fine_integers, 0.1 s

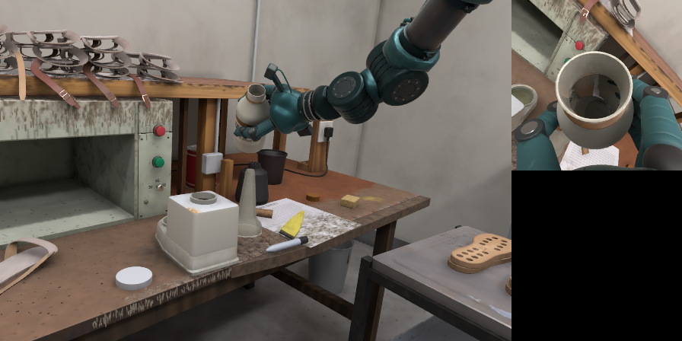R 695 392 282, 59 76 -27, 71 -33 62, 61, tips 0 -43 144, 35 20 146, 12 33 146, -12 39 146, -35 39 147. Camera -178 375 383, 97 -1 -24, 1 -100 8
69506,39207,28243,-16689,-17428,-18137,6070,0,-4300,14387,3455,1991,14616,1152,3306,14614,-1151,3874,14637,-3454,3891,14670

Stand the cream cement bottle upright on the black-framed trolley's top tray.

68560,33694,28536,-18312,-15376,-17750,4602,0,-1008,13685,3455,959,14325,1152,1914,14336,-1152,2202,14431,-3454,2329,14439
